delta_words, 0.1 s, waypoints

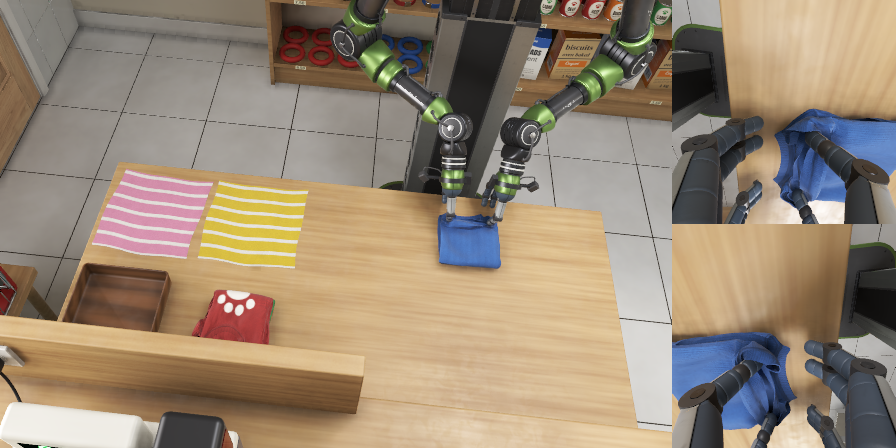R 350 1325 947, 11 99 -8, 11 7 99, 45, tips 0 -32 145, 12 30 147, -12 30 147. L 459 1325 938, -12 99 -6, -8 -7 -99, 45, tips 0 32 145, 12 -30 147, -12 -30 146. Base. Camera 1356, 3 83 56, 100 -4 0

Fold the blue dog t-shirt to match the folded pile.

R right 1 up 1 away 3 tipaway 5 ccw 1 tipright 1 open 8t500496500i500505500m500505500 L left 1 up 1 away 3 tipaway 5 cw 1 open 8t500504500i500495500m500495500 B500500500
